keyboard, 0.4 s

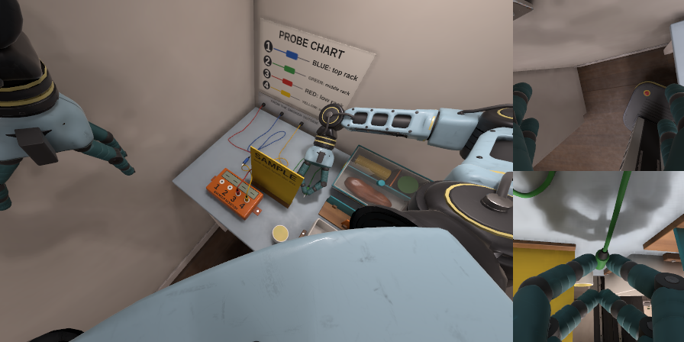R 161 495 224, -27 67 -69, 92 -3 -38, 7, tips 19 -8 132, 19 14 131, -19 7 131, -19 -6 131. L -273 218 124, -42 90 -8, 71 39 58, 112, tips 19 66 131, 19 -66 131, -19 -66 131, -19 66 131. Base. Head -20 60. Camera 553, 0 86 50, 100 0 0

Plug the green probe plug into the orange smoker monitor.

R> a54 r34 w66 k2 q4 j1 x7 index 0 -2 -1 middle 0 -2 -1 ring 0 2 -1
